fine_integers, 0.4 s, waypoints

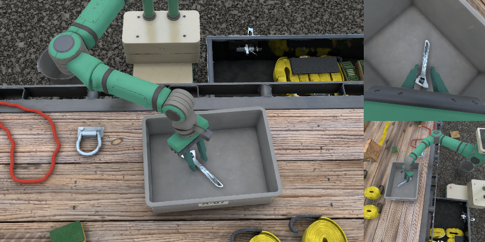R 699 168 460, 23 21 -95, 68 -74 0, 40. Camera 1189 126 1675, -47 -1 -88, 1 100 -1
69923,16838,46043,-27909,-10852,-4493,3991

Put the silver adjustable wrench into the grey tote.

69297,16347,54587,-27908,-10864,-4487,3991
